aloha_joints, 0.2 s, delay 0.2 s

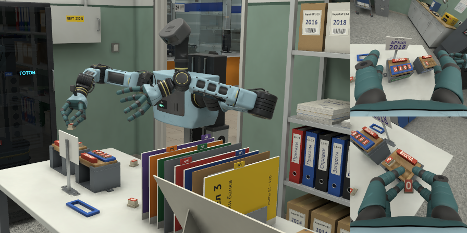R joints 108 67 -103 122 -99 42 -68, 533 -144 180, 59 48 -65, 63 -78 0, 13, tips 19 -15 131, 19 15 131, -19 15 131, -19 -16 131. L joints 59 90 -38 135 -101 41 -42, 495 211 297, 80 -46 -38, -34 -88 33, 112, tips 19 66 131, 19 -66 131, -19 -66 131, -19 66 131. Torso joints 600. Base. Camera 1365 1530 596, -63 -75 -21, -77 64 1
[1.033, 1.566, -0.670, 2.365, -1.763, 0.709, -0.728, 1.00, 0.019, 0.066, 0.131, 0.019, -0.066, 0.131, -0.019, -0.066, 0.131, -0.019, 0.066, 0.131, 1.878, 1.174, -1.790, 2.123, -1.727, 0.734, -1.187, 0.12, 0.019, -0.015, 0.131, 0.019, 0.015, 0.131, -0.019, 0.015, 0.131, -0.019, -0.016, 0.131, 0.600, 0.000, 0.000, 0.000]

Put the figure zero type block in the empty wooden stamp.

[1.033, 1.566, -0.670, 2.365, -1.762, 0.708, -0.729, 1.00, 0.019, 0.066, 0.131, 0.019, -0.066, 0.131, -0.019, -0.066, 0.131, -0.019, 0.066, 0.131, 1.869, 1.024, -1.785, 2.145, -2.061, 0.885, -0.665, 0.12, 0.019, -0.015, 0.131, 0.019, 0.015, 0.131, -0.019, 0.012, 0.129, -0.019, -0.012, 0.130, 0.600, 0.000, 0.000, 0.000]
